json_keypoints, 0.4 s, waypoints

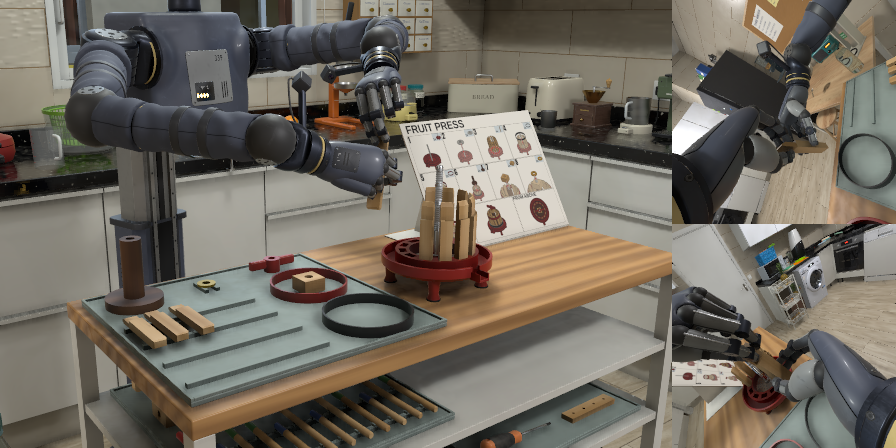R 665 -168 244, -24 85 -47, 96 27 0, 17, tips 15 29 124, 24 62 125, 7 62 125, -10 43 56, -22 42 51. L 652 -139 298, 42 -22 -88, -26 90 -34, 8, tips 16 -36 124, 21 -59 123, 4 -59 122, -10 -40 66, -21 -39 59. Base. Camera 1328 -1183 499, -57 78 -27, 81 59 0
{"right": {"points": [693.6, -269.3, 300.5, 646.7, -172.6, 243.9, 682.6, -162.4, 243.9], "thumb": [15.0, 29.4, 124.3], "index": [23.6, 61.7, 125.0], "middle": [6.6, 61.7, 125.3], "ring": [-10.4, 42.5, 55.6], "little": [-21.9, 41.9, 50.7]}, "left": {"points": [601.7, -113.1, 403.9, 647.9, -126.5, 293.0, 655.3, -151.7, 302.7], "thumb": [16.0, -35.9, 124.3], "index": [21.4, -59.1, 123.4], "middle": [4.3, -58.7, 122.1], "ring": [-10.1, -40.3, 65.7], "little": [-20.9, -38.9, 59.3]}, "base": [0.0, 0.0, 0.000]}

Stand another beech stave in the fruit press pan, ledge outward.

{"right": {"points": [693.0, -269.5, 300.8, 652.6, -171.3, 243.7, 674.8, -164.9, 243.6], "thumb": [15.5, 42.6, 120.9], "index": [22.8, 55.8, 123.5], "middle": [6.1, 54.3, 122.5], "ring": [-9.7, 42.1, 55.9], "little": [-21.5, 41.8, 50.7]}, "left": {"points": [601.6, -113.8, 403.1, 648.9, -130.7, 293.7, 654.1, -148.8, 300.6], "thumb": [15.8, -50.2, 120.8], "index": [21.7, -51.7, 120.5], "middle": [4.4, -52.3, 118.2], "ring": [-10.2, -40.6, 66.4], "little": [-21.4, -38.8, 58.9]}, "base": [0.7, 0.0, 0.000]}
